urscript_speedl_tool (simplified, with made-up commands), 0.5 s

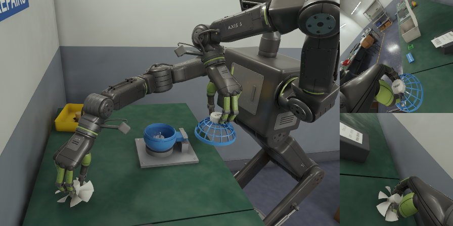R -224 521 563, -8 99 -8, -43 -10 -90, 20, tips 15 29 124, 24 64 125, 6 65 125, -10 40 58, -21 41 52. L 156 341 674, 0 100 1, -54 0 84, 33, tips 14 -23 124, 24 -71 125, 6 -71 125, -10 -43 56, -22 -42 51. Camera 1381, 3 45 89, 100 -6 0

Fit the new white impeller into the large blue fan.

right: speedl(in_tool([-0.001, 0.001, -0.030, 0.00, 0.00, 0.00]), a=5)
right: rq_move(241)
right: set_thumb([0.003, 0.012, -0.004])
right: set_index([0.000, -0.004, -0.001])
right: set_middle([-0.001, -0.004, -0.002])
right: set_ring([-0.002, 0.004, -0.003])
right: set_little([0.000, 0.000, -0.003])
left: speedl(in_tool([0.000, 0.000, 0.000, 0.00, 0.00, 0.00]), a=5)
left: rq_move(205)
left: set_thumb([0.001, 0.002, 0.000])
left: set_index([0.000, 0.000, 0.000])
left: set_middle([0.002, -0.001, 0.000])
left: set_ring([0.000, 0.000, 0.000])
left: set_little([0.000, 0.000, 0.000])
